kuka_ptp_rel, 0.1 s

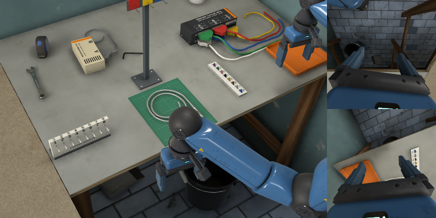R joints -21 45 59 0 -104 21, 638 4 136, 0 0 -100, 0 100 0, 94. L joints 45 13 102 0 -115 -46, 375 516 84, 0 0 -100, 0 100 0, 94. Torso joints 725. Base. Camera -167 802 1013, 62 -27 -73, -37 -93 2

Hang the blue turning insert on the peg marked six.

R: PTP_REL {A1 -0.03, A2 0.13, A3 -0.29, A4 -0.01, A5 0.13, A6 0.02}
L: PTP_REL {A1 0.00, A2 0.08, A3 -0.18, A4 0.00, A5 0.07, A6 0.00}
SET_base({forward 1.1, left 1.1, turn_left -0.19})
